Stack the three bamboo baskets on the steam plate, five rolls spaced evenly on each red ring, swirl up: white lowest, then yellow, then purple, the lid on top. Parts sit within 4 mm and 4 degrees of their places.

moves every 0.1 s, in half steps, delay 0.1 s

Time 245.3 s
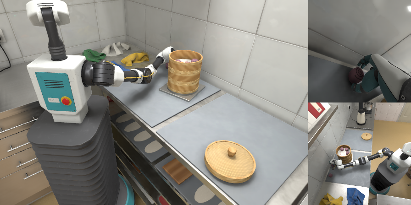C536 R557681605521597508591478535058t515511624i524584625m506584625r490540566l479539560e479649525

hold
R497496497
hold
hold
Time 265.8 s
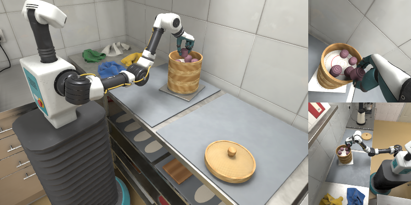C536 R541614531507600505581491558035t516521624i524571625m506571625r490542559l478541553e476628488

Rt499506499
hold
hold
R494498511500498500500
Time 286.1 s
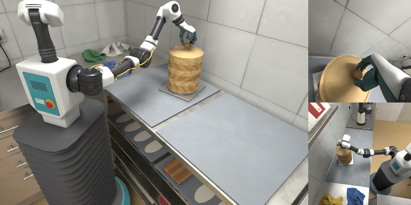C536 R547609552501600500600499505027t515524624i524566625m507567626r490543556l478541551e478615511

Rt500485500i500517500m500517500r500498503l500499503
Rr500499503
Rt500491500m500510500r500498506l501498506
Rr500499504l501499503
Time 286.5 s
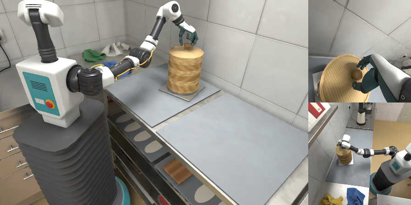C536 R547609552502600500600498505056t515511624i524582626m507583626r490542559l478540553e478615511

hold
Rt500501500r500500502l500500502
R496488498r500500502
R496476498r500500502
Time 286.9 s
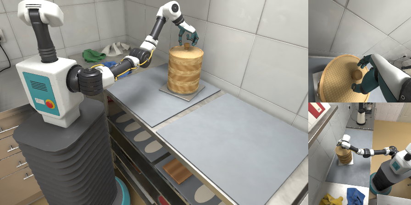C536 R547609552501600500600499505058t515510624i524583625m507583626r490541563l478539557e478615511

R496456498r500500502l501500502
R494444497
R494434497
R497432497r500499501
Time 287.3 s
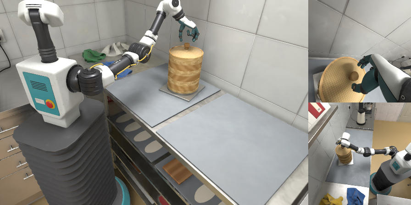C536 R547601552501600500600499505058t515511624i524583625m507583626r490541565l479539559e477608512

R497444497
R497462497
R496480498
hold
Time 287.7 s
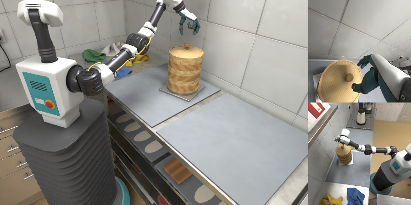C536 R547592552501600500600499505058t515511624i524583625m507583626r490540566l479539559e476595510

hold
hold
hold
hold
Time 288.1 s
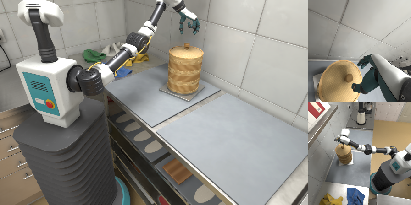C536 R547592552501600500600499505058t515511624i524583625m507583626r490540566l479539559e475594510

hold
hold
hold
hold
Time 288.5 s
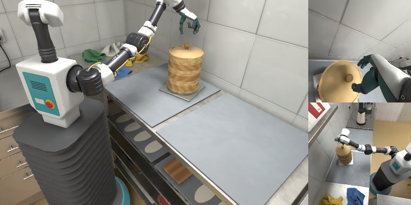C536 R547592552501600500600499505058t515511624i524583625m507583626r490540566l479539559e475594510

done
